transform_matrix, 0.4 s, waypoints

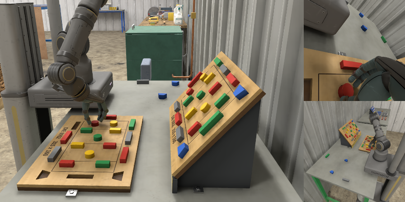R 184 -233 38, -2 3 -100, 71 71 1, 28, tips 12 17 104, 17 57 106, 4 57 105. Base. Camera 424 -1124 433, -5 94 -34, 100 5 -1
matrix: -0.708 0.706 -0.019 0.184 0.706 0.708 0.033 -0.233 0.036 0.010 -0.999 0.038; gripper: 0.028; thumb: 0.012 0.017 0.104; index: 0.017 0.057 0.106; middle: 0.004 0.057 0.105
base: 0.000 0.000 0.000

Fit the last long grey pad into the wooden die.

matrix: -0.768 0.640 -0.029 0.232 0.639 0.768 0.041 -0.195 0.049 0.013 -0.999 0.072; gripper: 0.036; thumb: 0.012 0.015 0.104; index: 0.017 0.064 0.106; middle: 0.004 0.063 0.105
